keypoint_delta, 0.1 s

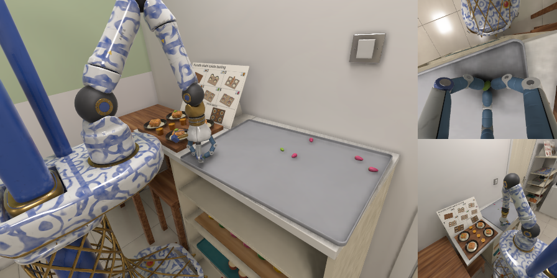R -74 455 726, 0 100 0, 9 0 100, 15, tips 0 -15 132, 14 8 133, -13 7 133. Base. Camera 460, -5 46 89, 99 11 0

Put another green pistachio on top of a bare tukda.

R500500500501500507499500493t500504500i496497500m504498500 B500500500
